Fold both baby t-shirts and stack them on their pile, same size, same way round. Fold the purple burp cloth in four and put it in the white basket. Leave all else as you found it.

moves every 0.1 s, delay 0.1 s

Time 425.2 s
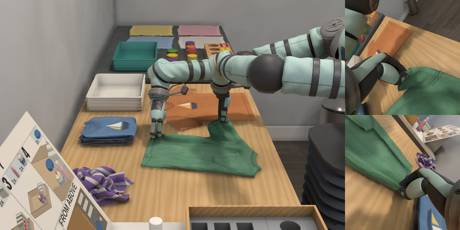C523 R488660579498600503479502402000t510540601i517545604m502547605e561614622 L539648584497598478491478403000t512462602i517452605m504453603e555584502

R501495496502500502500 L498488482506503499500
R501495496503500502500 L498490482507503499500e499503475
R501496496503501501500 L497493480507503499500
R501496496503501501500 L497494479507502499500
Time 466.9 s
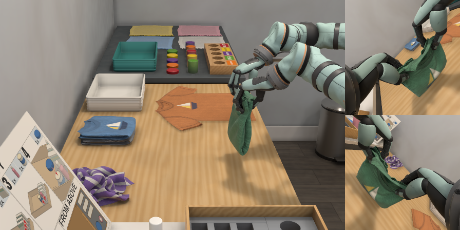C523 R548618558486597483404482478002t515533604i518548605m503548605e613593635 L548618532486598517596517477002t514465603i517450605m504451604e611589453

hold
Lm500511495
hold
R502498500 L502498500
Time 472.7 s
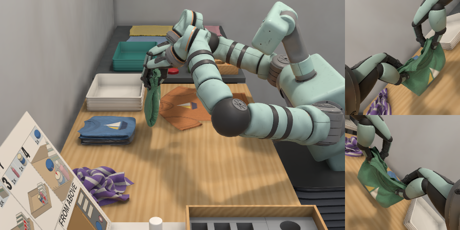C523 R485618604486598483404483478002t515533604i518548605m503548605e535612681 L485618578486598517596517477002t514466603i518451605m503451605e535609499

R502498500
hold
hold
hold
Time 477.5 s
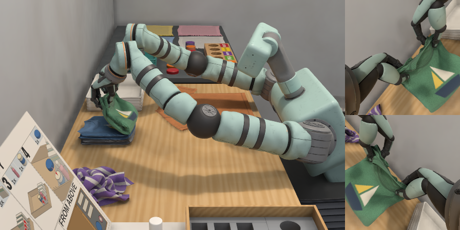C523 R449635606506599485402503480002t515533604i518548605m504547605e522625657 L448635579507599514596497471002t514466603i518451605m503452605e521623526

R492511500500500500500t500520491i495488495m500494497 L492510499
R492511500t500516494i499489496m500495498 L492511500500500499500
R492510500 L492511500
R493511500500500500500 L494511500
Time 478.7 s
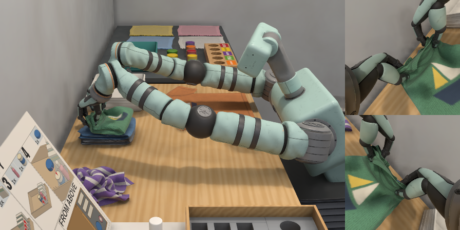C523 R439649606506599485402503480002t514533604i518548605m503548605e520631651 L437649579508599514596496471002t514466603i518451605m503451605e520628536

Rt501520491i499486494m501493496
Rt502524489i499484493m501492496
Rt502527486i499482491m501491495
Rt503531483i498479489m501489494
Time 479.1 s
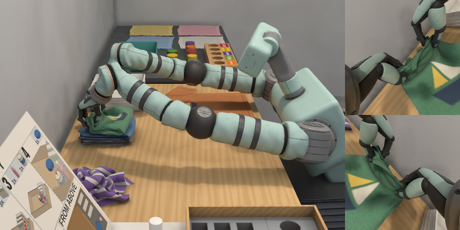C523 R439650606506599485402503480002t514533604i519548605m503548605e520631651 L437650579508599514596496471002t514466603i518451605m503451605e520628536

Rt503532481i498478489m501488494
Rt504534480i499477488
hold
hold
hold
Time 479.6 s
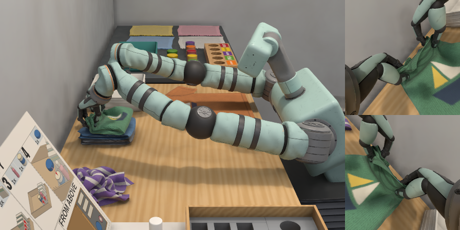C523 R439650606506599485402503480002t515533604i518548605m505548605e520631651 L437650579508599514596496471002t514466603i518451605m503451605e520629536

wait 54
R502500500500500502500 L502500499500500502500
R501500500499500504500t502527486i498482491m499490495 L501500499501500504500t502476488i498518492m501508496
R500500500499500506500t500508496i499495497m498500498 L500499499502499506500t500494497i499505497m500500498
R499499500498500508500t498498500i499500500m498500500 L500499499502500508500t498505501i498500500m500498500
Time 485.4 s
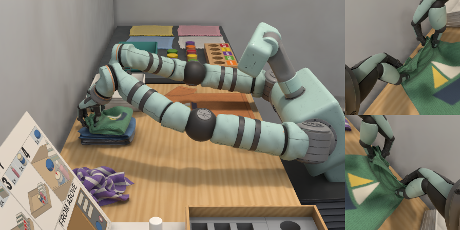C523 R438650606503599485402500480002t515533604i518548605m505548606e520632653 L437650579505599515596499471002t515466603i519451605m503451605e520630533

R499499501498500509500t498490500i499507500m499507500 L500499499503500509500t497513501i498493500m500492500
R499498501498500509500t498494500i499503500m500502500 L500498499503500509500t497510501i498497500m500496501
R499498501498500509500t498489500i500508500m500507500 L500497499503500509500t497513501i499492500m500493501
R500496500498500509500t498493500i500502500m500502500 L500496500503500508500t498508500i499497500m500498500
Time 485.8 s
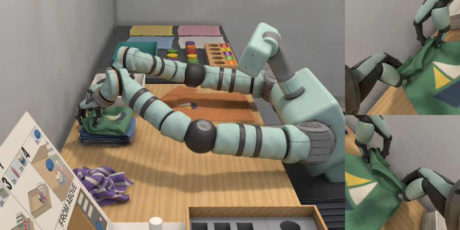C523 R437650606491598482403488480013t513527604i518553605m503553606e520636659 L435650579492598518595513472017t514475604i518446605m504445605e519634524

R501496500499500506500t499489500i500506500m500506500 L501497500502500506500t498513500i500493500m500494500
R501495500499500504500t499485499i500509500m500509500 L501495500t499514499i500493500m500492500
R501490500t500485499 L501489500501501502500t499512499m500493500
R502483501499500502500t500488499 L502483500501501502500t500508499
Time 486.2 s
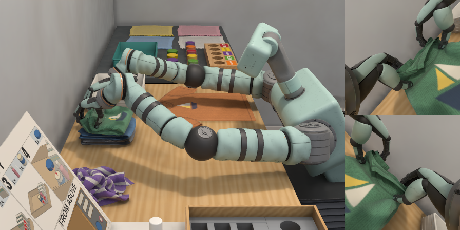C523 R436649606482596480404478481030t512517604i517559605m503559606e521638663 L435649579484596521594522473035t512487604i517439605m503439605e520636520

R503481500500500503500t500497500 L503481499501500503500t501498500
R503482500500500503500t501502501i500498500m500498500 L504482500t502492500i500505499m500503499
R503483500499500502500t501515500i500491499m500494499 L503484500500500502500t502479498i500513497m500507498
R504484500t500503501i500498500m500497500 L503485500500500502500t500498501i500501500m500502500
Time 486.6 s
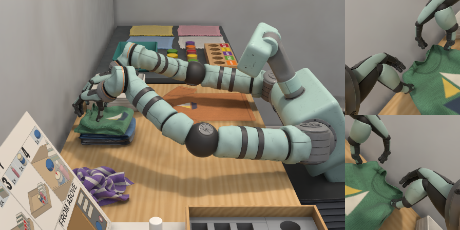C523 R436642606478596480405474481044t512507604i518564605m503564606e521635663 L435642579481596522593525473042t512490604i517437605m503436605e520633520

R509486500500500499500t500505500i500496500m500496500 L509485500500500499500t500498501i500501501m500504501e501491502
R514487500501500496500t500504500 L515487500499500495500t500499501e502489502
R517487500502500493500t500505500 L517488500498500494500t500496500
R516489499502500493500t500505500 L516489500498500494500t500496499i500503499
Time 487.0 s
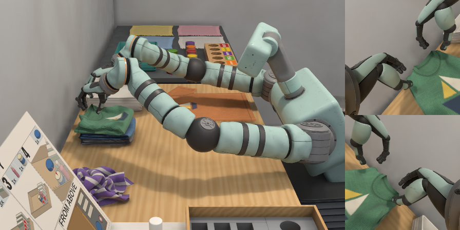C523 R439636606480596480405476481031t513515604i518559605m503559605e522632663 L438636579482596522593523473029t513483604i517441605m503441605e521629520

R510494500t500502500i500498500m500499500 L510493500499500496500t501486497i500510498m500505499
R504497500t501510498i500493498m500496499 L504497500t500497500i500502500m500501500
Rt500502500i501500500m500499500 Lt501492498i500505499m500503498
Ri500502500m500501500 Lt499506501i500495501m500498500
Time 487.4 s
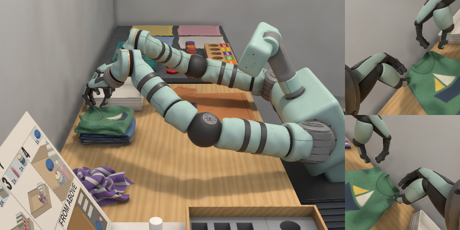C523 R443634606486597482404482481023t513521604i518556605m503557605e522629662 L442633579488597520594517472015t513473603i517448604m504445605e521627520

hold
Rm500501500 Lt499506502
hold
R502499500 L502499500
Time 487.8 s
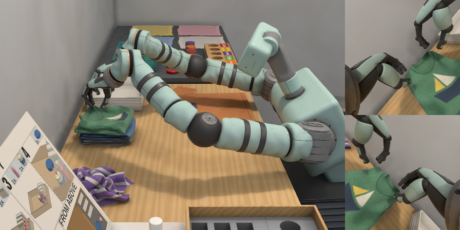C523 R443634606486597481404482480023t513521604i518558605m503558605e522629662 L442633579488597520594517472024t512479605i517443605m503443605e521627520

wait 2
R508504497499501496500t500497500i500503500m500503500 L507504500500502496500t500502500i500497500m500497500
R514510495498502492500t500491500i500509500m500509500 L512510501501503493500t500508499i500492500m500492500
R516513495498503492500t500487500i500512500m500513500 L513513501501503492500t500513500i500487500m500487500
R515512496498503492500t500498500i500501500m500501500 L513512501501504491500t500501500i500499500m500499500
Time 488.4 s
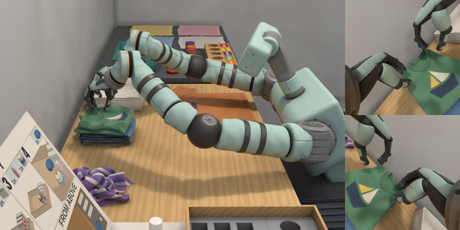C523 R446636605491598480402488482029t513519604i518561605m503561605e522630663 L445636579494598521595513470029t512481605i517440605m503440605e521628520

R511511498499502493500t500497500i500502500m500502500 L510511501500503493500t500503500i500498500m500498500
R508510500500500495500t500493500i500506500m500506500 L507510500499501496500t500506500i500494500m500494500
R506510500501500496500t500489500i500512500m500512500 L506510500499500497500t500512500i500488500m500488500
R505509500501500497500 L506509500499500497500
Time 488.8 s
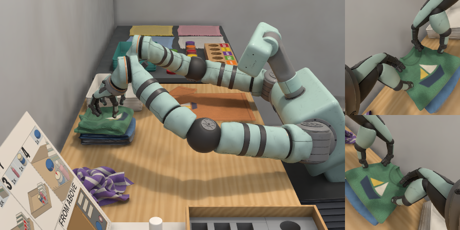C523 R451642604500598479401497485043t513511605i518567605m503567605e522632664 L449642579504598520594503466042t512488605i517433605m503433605e521630519

R504508500i500505500m500505500 L504508500
R502507500 L502507500500500499500
R501507500t500499500 L501507500
R501507500 L502507500
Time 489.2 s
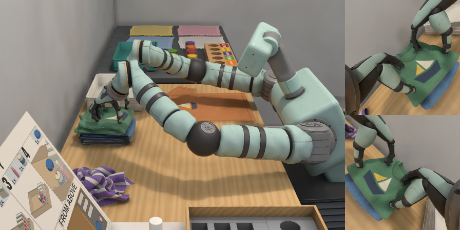C523 R452646604503598480401500485061t513503605i518577605m503577605e522634665 L450646579507598520594500466061t512498605i517424605m503424605e521632518

R502507500 L502507499
R502507500 L501507499
R501507500 L501507500
R501506500 L502506500
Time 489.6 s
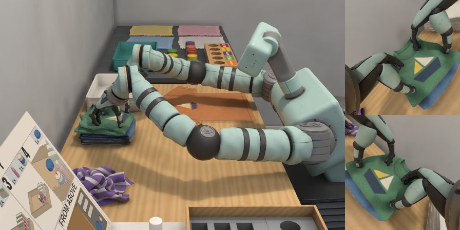C523 R452650603503598480401500485062t513502605i518577605m503577605e522636666 L450650579507598520594500466062t512498605i517424605m503424605e521634517

R501504500 L501504500
R501503500 L500502500
R500498500t499499500 L500497500
R500491500 L501491500t500501500
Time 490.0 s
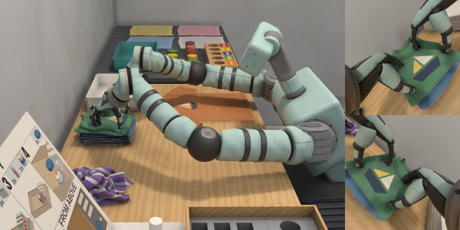C523 R452651604502598479401499485061t513503605i518577605m503577605e522637666 L450651579507598520594500466062t512498605i517424605m504423605e521635516

R501486499 L501486500m500500501
R504482500 L504482500
R512478500500500501500 L512477499500500502500
R520474500499500503500e504487509 L520473500501500503500
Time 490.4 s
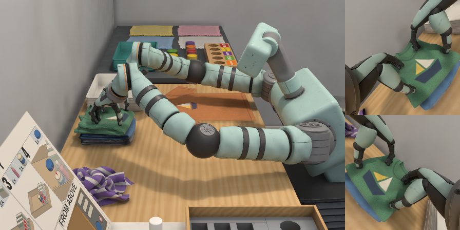C523 R452647604503598480401500485062t512502605i518577605m503577605e522634665 L450647579507598520594500466062t512498605i517424605m504423606e521633518

R523473500499500504500e505487511 L523472500501500503500
R524474500t500502500i500497500m500497500 L524474500501500503500t500498500i500503500m500502500
R530481500t500508500i500492500m500492500 L530482500501500501500t500493500i500508500m500508500
R537488500t500502500i500499500m500499500 L537489500500500499500t500489500i500510500m500511500
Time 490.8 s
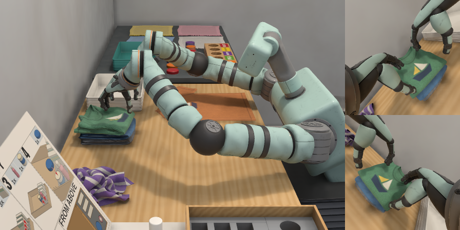C523 R461636603499598479401495485062t512502605i518576605m503576605e524628670 L459636579502598521594505467062t512498605i517424605m504424606e523628512

R540491500500500498500t501510500i500494500m500497499 L540491500499500498500i500505500m500505500
R541491500t500501500i500498500m500498500 L541491500499500497500t500497500i500504500m500504500
R541491500501500498500t500504500i500495500m500495500 L541491500t500502500i501500500
R540491500501500497500t500504500i500496500m500495500 L540491500500500498500t501494499i500506499m500504499
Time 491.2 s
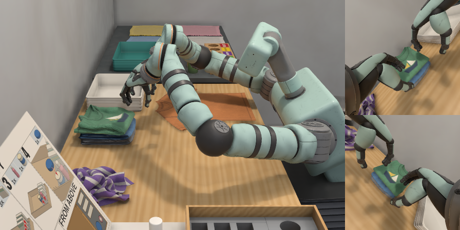C523 R478632603499598479401496485048t513509605i518570605m503572605e528623677 L475632579504598520594503467044t513489605i517432605m504432606e526624504

R540492500t500503500i500498500m500499500 L540492500499500497500t500499500i500501500m500501500
R538492500500499498500t501517497i500489498m500494499 L538492500t500494499i500504499m500503499
R524494500500499498500t500501500i500499500m500498500 L524494500t500501500i500498500m500499500
R509497500t500508499i500494500m500495500 L509497500
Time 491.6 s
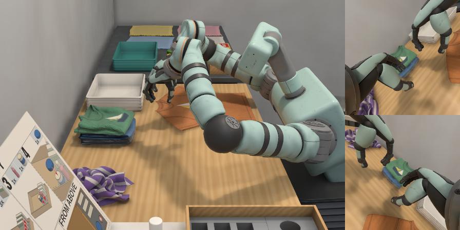C523 R495629603502598479401498485039t513515604i518565605m503567605e533617682 L492629579506598520595501467039t513487604i518436605m504435605e531619498

Rt499494501i500504501m500501501 Lm500499500
Rm500501500 Lt500501500
hold
Rt500497500
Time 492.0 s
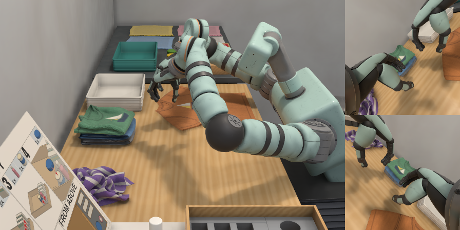C523 R496629603503598479401500485036t512516604i518564605m503565605e533616683 L494629579507598519594500467040t513487604i518434605m504434605e531618498

hold
L501498501
hold
hold
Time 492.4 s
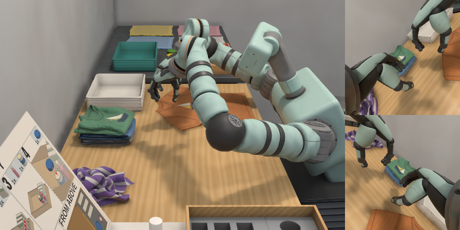C523 R497629603503598479401500485039t512513605i518565606m503566605e533616683 L494628579507598519594500467040t513487604i518434605m504434605e531618498

hold
R501499500 L501499500
hold
Re499502499 L501500500e501500499
R501499500 Le502498499
Re502497500 L501498500500500500500e503496499
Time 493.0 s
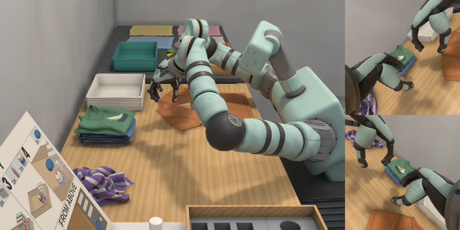C523 R496629603503598479401500485040t512513605i518565606m503566605e533616683 L494628579507598520594500467040t513487604i518434605m504434605e531617498

R501501500e503497501 Le503497499
Re504495501 Le505495498
Re504495501 L501501500e505495498
Re505494500 Le506494498
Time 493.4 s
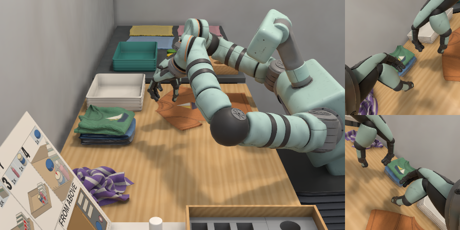C523 R497629603503598479401500485040t512513605i518565606m503566605e535613684 L494628579507598520594500467040t513487604i518434605m504434605e534614497

Re506493500 Le507492499
Re507491500 Le508491499
R501501500e507492500 Le507492500
Re507492499 Le508492500
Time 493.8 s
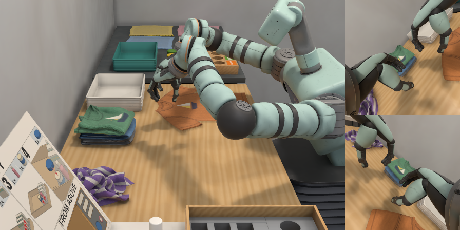C523 R497629603503598479401500485040t512513605i518565606m503566605e539609685 L494629579507598519594500467040t513487604i518434605m504434605e537609496

Re508491499 Le508490500
R501499500e508491499 Le508490501
R502499500e507492498 Le508492501
Re507492498 Le508492502
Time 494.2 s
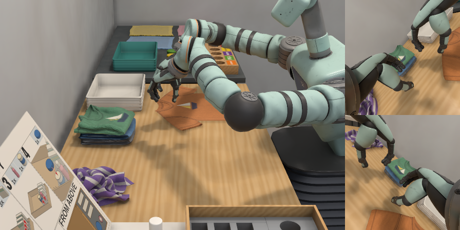C523 R496629603503598479401500485040t512513605i518565606m503566605e543604685 L494629579507598519594500467040t513487604i518434605m504434605e541604496

Re508492498 L501499500e508491502
R501499500e508492497 Le508491502
Re508491497 L502498500e508491503
R501498500e508491497 Le508491503
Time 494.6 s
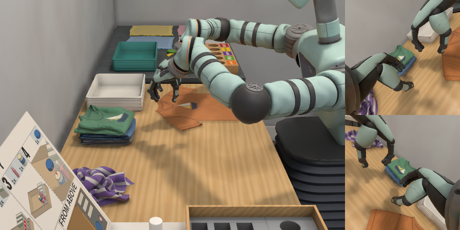C523 R496629603503598479401500485040t512513605i518565606m503566605e546599684 L494629579507598519594500467040t513487604i518434605m504434605e545599496

Re507491496 Le508491504
Re506493497 Le506493503
Re505495497 Le505494503
R501498500e503496497 L501498500e503496503
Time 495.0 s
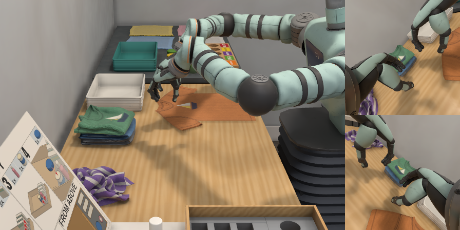C523 R497629603503598479401500485040t512513605i518565606m503566605e550595684 L494629579507598519594500467040t513487604i518434605m504434605e548595497

Re503496498 Le503496502
R502497500
L501496500
hold
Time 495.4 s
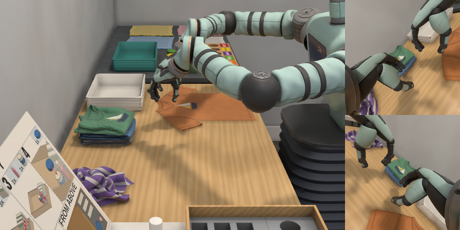C523 R497629603503598479401500485040t512513605i518565606m503566605e551593683 L494629579507598519594500467040t513487604i518434605m504434605e550593498

hold
L502497500
hold
hold
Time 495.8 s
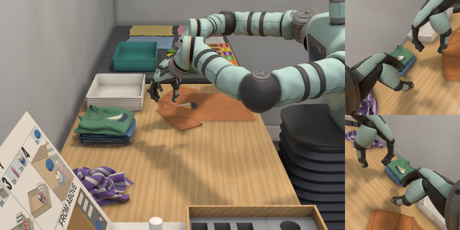C523 R497629603503598479401500485040t512513605i518565606m503566605e551593683 L494628579507598519594500467040t513487604i518434605m504434605e550593498

R501498500
B496495500
B489488500
B481480500
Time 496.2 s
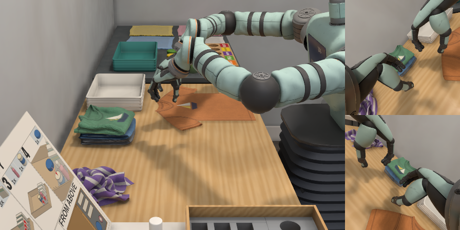C523 R497629604504598480401500485040t512513605i518565606m503566605e552593684 L495629580507598520594500467040t513487604i518434605m504434605e550593498

B474473500
B468467500
B463461500
B459457500
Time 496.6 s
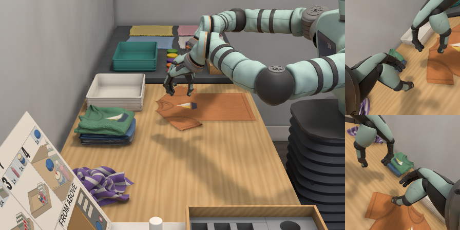C523 R510629617503598479401500485040t512513605i518565606m503566605e563593696 L508628593507598519594500467040t513487604i518434605m504434605e561593509

B456454501
B455453501
B455453500
B455453500
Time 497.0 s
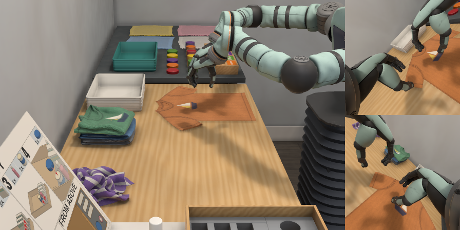C523 R530629637503598479401500485040t512513605i518565606m503566605e581593715 L527628613507598519595500467040t513487604i518434605m504434605e580593529

B457455500
B461460500
B467465500
B472470500
